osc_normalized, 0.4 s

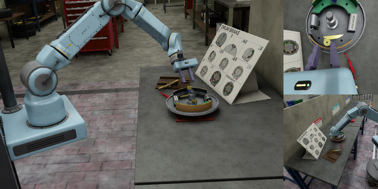R 634 -132 109, -11 -68 -72, -98 19 -3, 29. Base. Camera -54 -1118 580, 40 82 -40, 89 -46 -7

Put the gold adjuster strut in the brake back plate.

[0.032, 0.175, 0.021, 0.391, -0.170, 0.121, 0.45, 0.000, 0.000, 0.000]
